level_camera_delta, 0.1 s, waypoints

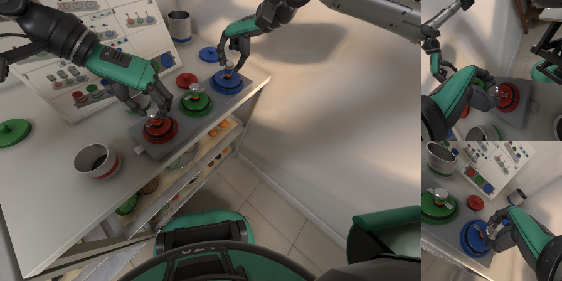R 70 259 420, -5 100 4, -79 -6 61, 31, tips 15 24 124, 24 70 125, 6 70 125, -10 41 62, -22 39 56. L -129 257 222, 7 100 0, -100 7 0, 31, tips 15 -24 124, 24 -70 125, 6 -70 125, -10 -40 63, -22 -39 56. Base. Camera 351, 3 87 49, 100 -4 0

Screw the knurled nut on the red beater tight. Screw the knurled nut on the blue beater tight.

R500499501500433501499t499500500i501499500m500499500r500500503l500500502 L500500499501437500499t500500500i500500500m500500500r500500502l500500501 B499500500
